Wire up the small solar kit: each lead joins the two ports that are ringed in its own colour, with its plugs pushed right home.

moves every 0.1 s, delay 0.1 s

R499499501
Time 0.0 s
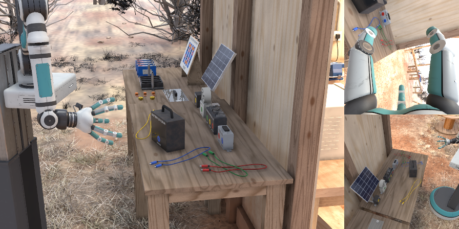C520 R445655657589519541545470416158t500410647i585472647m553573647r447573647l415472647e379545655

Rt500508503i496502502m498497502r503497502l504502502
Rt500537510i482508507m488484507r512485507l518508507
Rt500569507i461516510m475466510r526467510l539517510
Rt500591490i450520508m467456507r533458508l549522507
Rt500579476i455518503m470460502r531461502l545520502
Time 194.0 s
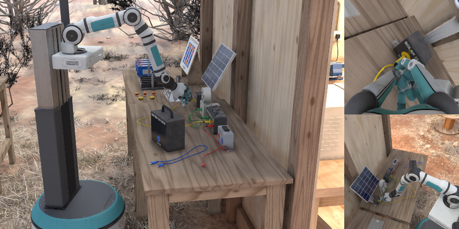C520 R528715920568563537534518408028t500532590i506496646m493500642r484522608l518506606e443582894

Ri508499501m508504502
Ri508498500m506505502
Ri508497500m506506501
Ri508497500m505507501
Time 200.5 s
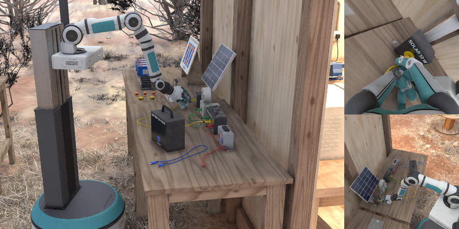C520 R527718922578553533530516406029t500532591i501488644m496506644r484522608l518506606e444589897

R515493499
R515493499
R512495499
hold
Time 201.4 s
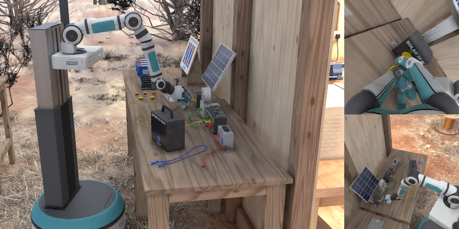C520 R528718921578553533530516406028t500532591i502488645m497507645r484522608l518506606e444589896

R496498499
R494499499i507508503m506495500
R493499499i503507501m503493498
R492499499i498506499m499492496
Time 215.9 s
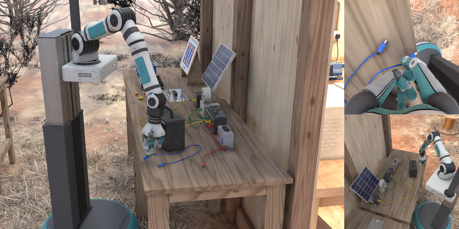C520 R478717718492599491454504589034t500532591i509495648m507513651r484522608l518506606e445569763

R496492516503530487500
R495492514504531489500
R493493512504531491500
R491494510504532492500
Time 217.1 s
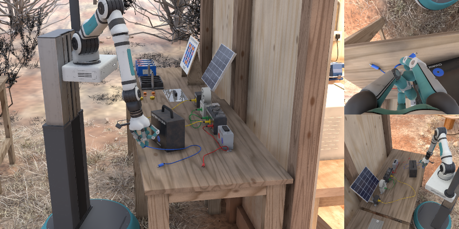C520 R469712733522598502581481556033t500532591i509495648m507513651r484522608l518506606e432556762

R494502515513530498500
R495502516514530499500
R495503516514530499500
R495503517513530499500
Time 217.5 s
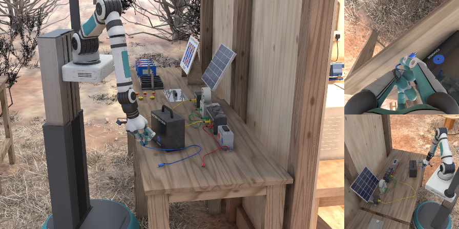C520 R466713739527596510596472509033t500532590i508495647m507513651r484522608l518506606e431557760

R495503518513530500500
R496503518514529501500
R497504518514528501500
R499504517512525501500
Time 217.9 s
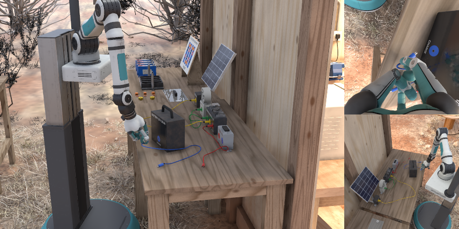C520 R465715747533593516589476461033t500532591i508495647m507513651r484522608l518506606e430558758

R503504517510521501500
R508504515507515501500
R510503512504509501500
R507501507501504501500
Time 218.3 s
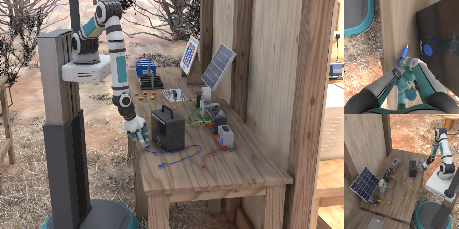C520 R466717754537591519571485432031t500532590i509497647m506510650r484522608l518506606e432560758

R502500503500501500500
hold
hold
R499499500500500500500
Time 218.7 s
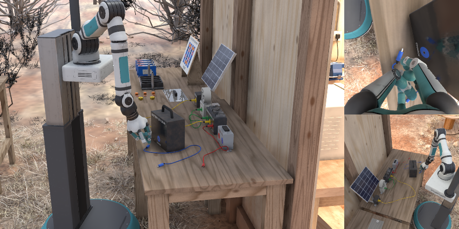C520 R468718756537591519569487429031t500532591i509497647m506510650r484522608l518506606e434560759

hold
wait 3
Ri508498501m506506501
hold
Ri508498501m506506501
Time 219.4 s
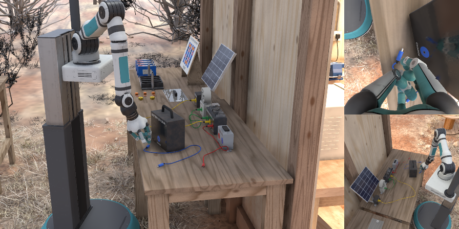C520 R468718755537591519569487429032t500532590i509497647m506511650r484522608l518506606e434560759

Ri508497500m505507500
Ri508497500m505507500
Ri508497500m505507500
Ri508497499m505507500
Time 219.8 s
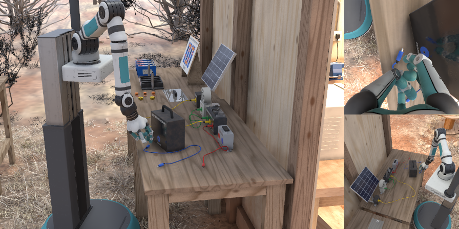C520 R468718755537591519569487429038t500532591i518494648m512517651r484522608l518506606e434560759

Ri508497499m505507499
Ri508497499m505507499
Ri507498500m505507499
Rm503504498
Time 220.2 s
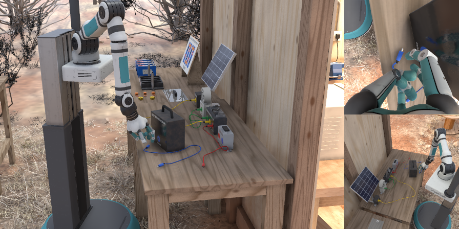C520 R468718755537591519569487429044t500532590i527491647m518525650r484522608l518506606e434560759

Rm501501498
R499498500499500500500m499499497
R498492496495498500500i501500500
R498487491490494501500
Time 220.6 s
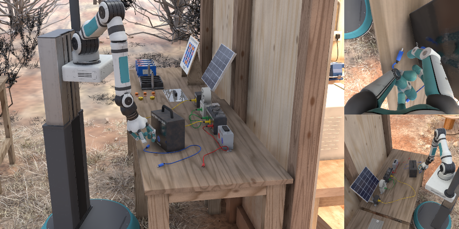C520 R468717755537591518569487429047t500532591i532489647m521529648r484522608l518506606e434560760

R503486489487487501500
R509488489486482501500
R508494492492480499500
R504500495500479498500
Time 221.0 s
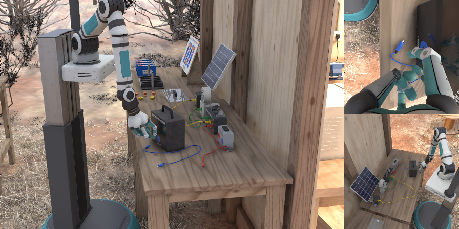C520 R469713751534594509578477442046t500532590i533489647m520528646r484522608l518506606e434555764

R500504498507479497500
R500505500510479497500
R500506502513480498500
R500506504515481499500
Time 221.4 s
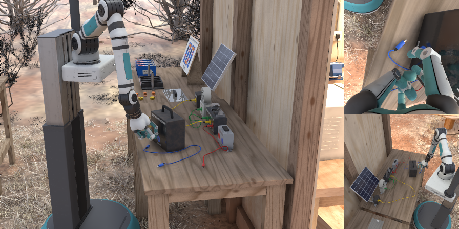C520 R472714750532591525592475471047t500532591i533489647m520528646r484522608l518506606e433559759

R498505503514483501500
R496504501512486502500
R495504500509489502500
R496504500506492501500
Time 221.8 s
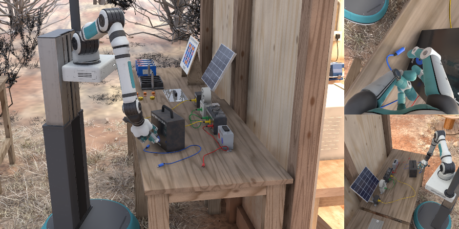C520 R471716751522584550598480491046t500532590i533489647m520528646r484522608l518506606e434570754

R497502500503496501500
hold
hold
hold
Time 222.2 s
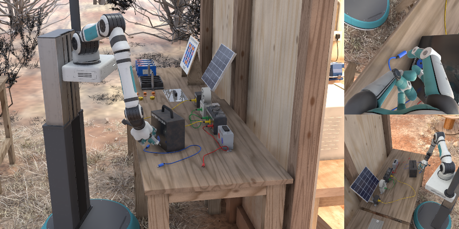C520 R470717751516581556598482497047t500532591i533489647m520528646r484522608l518506606e435574752

hold
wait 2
R498507501
R496514500
R496517500
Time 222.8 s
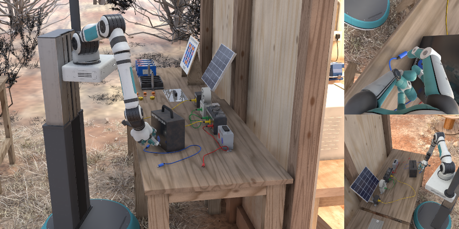C520 R469719751516581556598482497047t500532590i533489647m520528646r484522608l518506606e435575752

R497517500
R498514500500500499500
R499510500
R499504500500500500500
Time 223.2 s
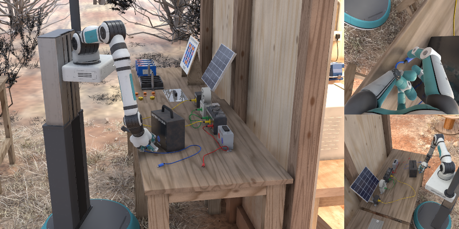C520 R469726750517581556598481497047t500532591i533489647m520528646r484522608l518506606e435582749

R499500501
R499499501
hold
Ri490503500m495493501
Ri492502501
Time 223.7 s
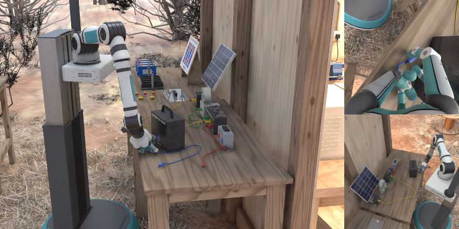C520 R468727750517581557598482497046t500532590i533489647m520528646r484522608l518506606e436583749

Ri492502501m495493501
Ri492503501m495493501
Ri492503500m495493501
Ri492503500m495493500
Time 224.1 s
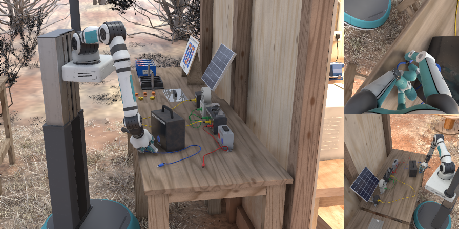C520 R468727750517581556598482497040t500532591i523492648m514520648r484522608l518506606e436583749

Ri491503499m495493500
Ri492503500m495493499
Ri492503499m496493499
Ri491504498m495491498
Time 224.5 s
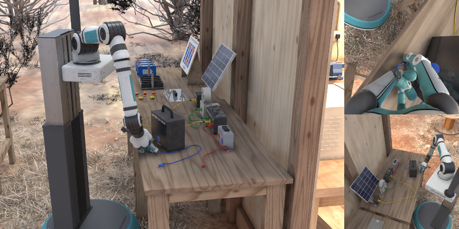C520 R468727750517581557598482497036t500532590i518494650m511516650r484522608l518506606e436583749

Ri490504497m495490497
Rm496491497
hold
hold
R501491502495503500500
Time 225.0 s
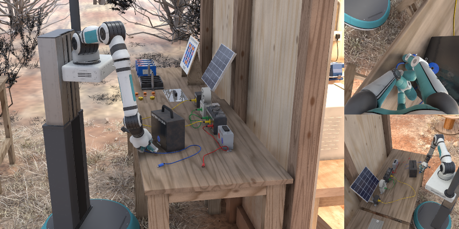C520 R468726750517580557598482497035t500532591i517494651m510515651r484522608l518506606e435583749

R503481503490507500500
R504476502484513500500i495504498
R503478500479518501500
R500482499479519502500m501495499
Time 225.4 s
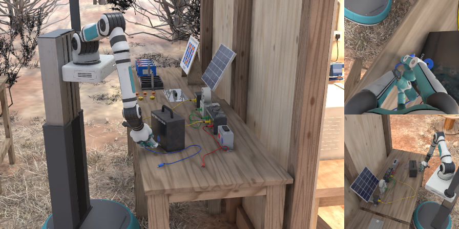C520 R470720750523587543597480489032t500532590i512494649m506512649r484522608l518506606e435571754

R498485499482519503500i496504499
R498487499486519503500
R497489501491520503500i495504499
R494493504499521499500
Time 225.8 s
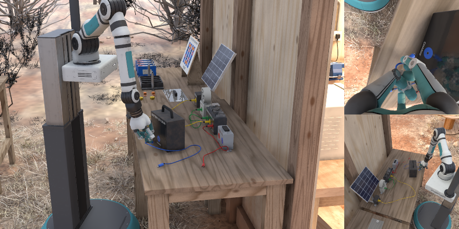C520 R470714749527596511592478467033t500532591i511494650m506512650r484522608l518506606e435556764

R489498506509521493500
R487504507517519488500
R489509509522514484500
R496511510521509485500
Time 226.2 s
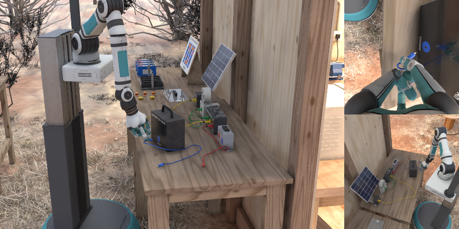C520 R467713751537592511576477439032t500532590i508495650m507510649r484522608l518506606e431556761

R504511510514505490500
R508508508506502495500
R505503505
R501500502
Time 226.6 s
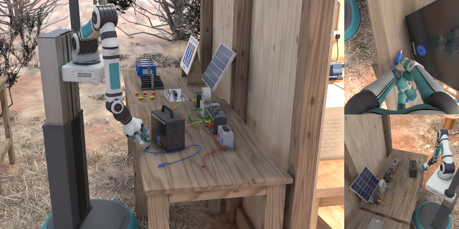C520 R468717755552581526566481427031t500532590i507496650m507509649r484522608l518506606e428566752

R499499501500500500500
hold
hold
hold
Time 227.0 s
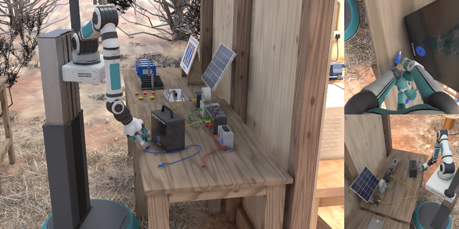C520 R468718756552581526566481427031t500532590i507496650m507509649r484522608l518506606e428566752

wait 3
Ri508499502m505507501
hold
Ri508499501m505507501
Ri508498501m505507500
Ri508498501m505507500
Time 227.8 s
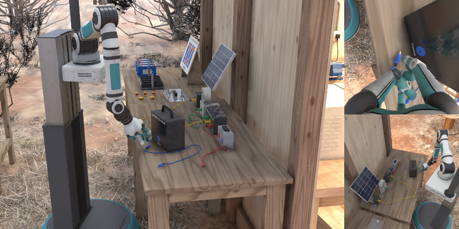C520 R468718756552581526566481427036t500532591i514495651m511515650r484522608l518506606e428566752

Ri508498500m505507500
Ri508498500m505507499
Ri508497500m505507499
Ri508497500m505507499
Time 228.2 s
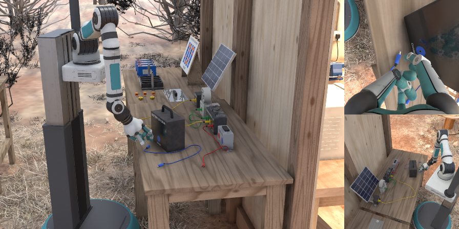C520 R468718756552581526566481427042t500532590i522493651m517522650r484522608l518506606e428566752

Ri508497499m503504498
Ri508498499m501502498
Ri508498499
R499498500i505499498
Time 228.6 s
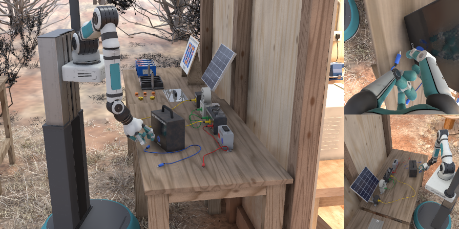C520 R468718756552581526566481427046t500532591i531490650m521528647r484522608l518506606e428566752

R498492497494499503500i501499498
R498486493488497507500i498500497
R503481492482493511500
R508481493479488513500
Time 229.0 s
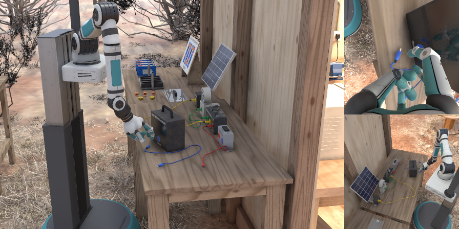C520 R468715754548586520568478430046t500532590i534489648m521528647r484522608l518506606e429561756

R509487493484483509500
R507495493493479504500
R504502493502478500500
R502506496508479498500
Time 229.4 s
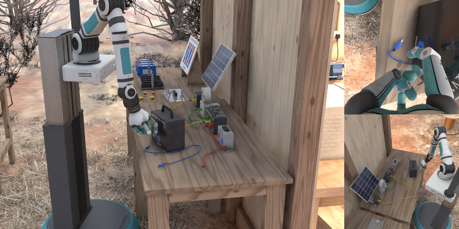C520 R471710750534594509585474455047t500532591i533489647m521528647r484522608l518506606e433553765

R501508499513479497500
R500509501516479498500
R498509501516481500500
R496507500514484501500
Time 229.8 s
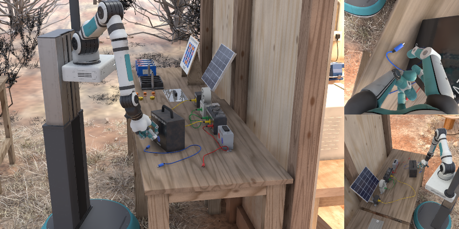C520 R472713750529589536595477480046t500532590i533489647m521528647r484522608l518506606e433562757

R495506499511488502500
R495506499508492502500
R497504500504496501500
hold
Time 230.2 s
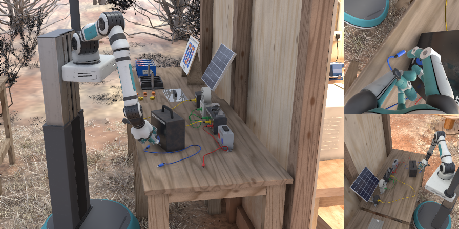C520 R470716750518581555598482494047t500532590i533489647m521528647r484522608l518506606e434573752

R499499501500500500500
hold
hold
hold
hold
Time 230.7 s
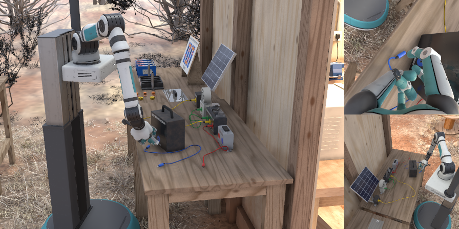C520 R470717750517581556598482495046t500532590i533489647m521528647r484522608l518506606e434574752

hold
R500499501
hold
R500499501
R500499501
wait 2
R497507500
R495515500
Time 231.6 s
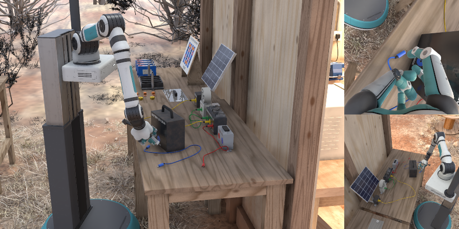C520 R470717750517581556598482495046t500532590i533489647m521528647r484522608l518506606e435574752

R495518500
R497517500
R498514500
R499510500
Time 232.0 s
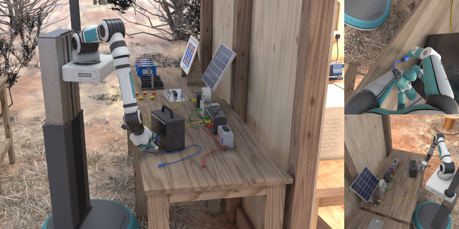C520 R469724749517581556598482495047t500532590i533489647m521528647r484522608l518506606e435581749

R499505501
R499501501
hold
hold
Ri491503501m494492500
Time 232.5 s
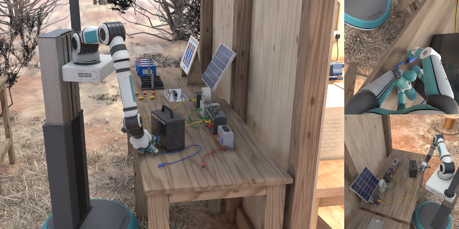C520 R469727749517581556598482495046t500532590i533489647m521528647r484522608l518506606e435583749

Ri492503501m495493501
Ri492503501m495493501
Ri492503501m495493501
Ri492503500m495493500
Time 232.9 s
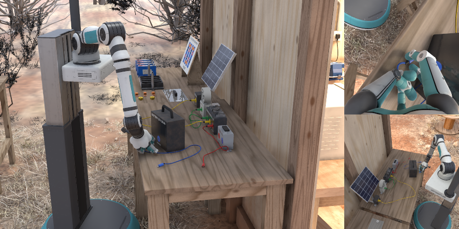C520 R469727749517581556598482495041t500532591i525492648m516521648r484522608l518506606e435583749

Ri492503500m495493500
Ri491503499m495493500
Ri492503500m495493500
Ri492503499
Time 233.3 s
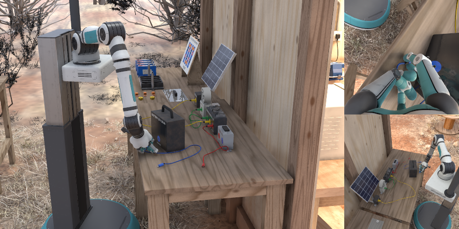C520 R469727749517581556598482495037t500532591i519493650m512516650r484522608l518506606e435583749

Ri490504498m494492498
Ri489505496m494491497
Ri490505496
Ri505499501m504504501
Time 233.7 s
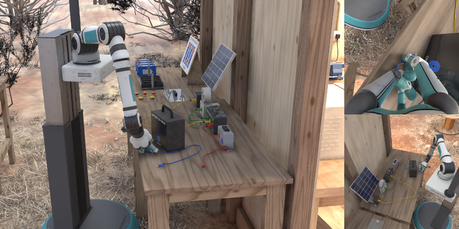C520 R469726749518580557598482495036t500532590i517494651m510515651r484522608l518506606e435583749

Ri508498500m506506500
R499502501499500500500i508499500
Ri508498500m506506500
Ri508497499m505507499
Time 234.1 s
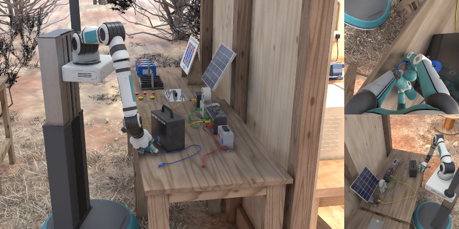C520 R469727749518581556598482495040t500532591i523493651m515520651r484522608l518506606e435583749

Ri508497499m505507499
Ri508497499m504507499
Ri506498498m503504498
Ri503499498
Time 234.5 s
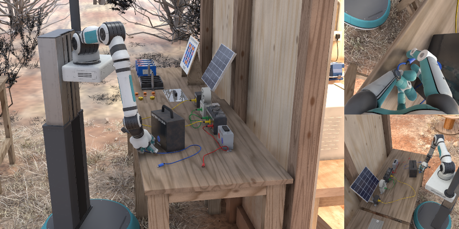C520 R469727749518581556598482495046t500532590i532490650m520527650r484522608l518506606e435583749

Ri500500497m500500497
Ri500500498
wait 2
R500500501
R500501500
hold
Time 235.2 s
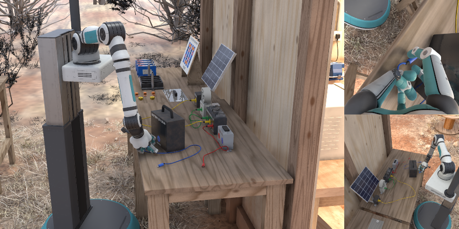C520 R469727749518581556598482495046t500532590i533489647m520528647r484522608l518506606e435583749

hold
hold
Ri492503501m495493501
R499499501
Ri492503501
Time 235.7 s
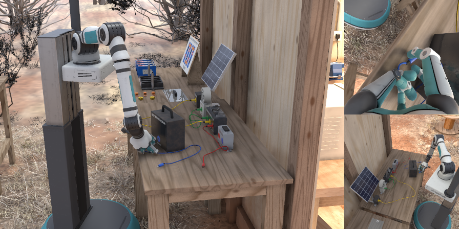C520 R469727749518581556598482495044t500532591i530490647m519525647r484522608l518506606e435584749

Ri492502501m495493501
Ri492502500m495493500
Ri492502500m495493500
Ri492503500m495493500
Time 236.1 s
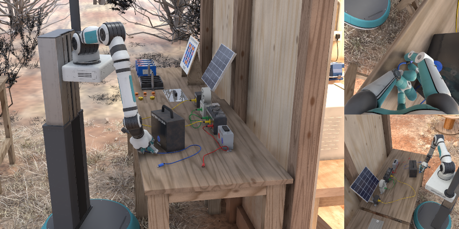C520 R469727749518581556598482495039t500532590i522493649m514519649r484522608l518506606e435583749

Ri492503500m495494500
Rm494494500
Ri490503498m493491497
R499502502499501500500i490504497
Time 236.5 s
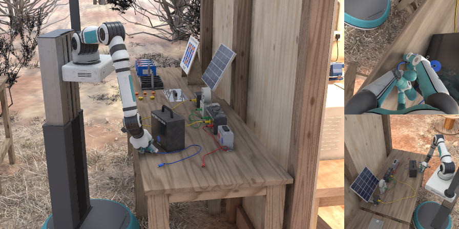C520 R469727749518581556598482495037t500532591i520494651m512517652r484522608l518506606e435583749

Ri491503497m493492496
hold
R500503501
R500502501
R500501502
hold
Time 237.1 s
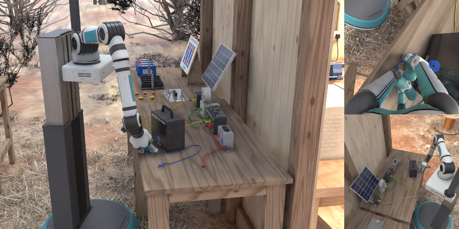C520 R469726749518581556598482494036t500532590i517494651m510516651r484522608l518506606e435583749

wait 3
R500500501
hold
R499499501i495502498m497496498
R499499501i495502498m496496498
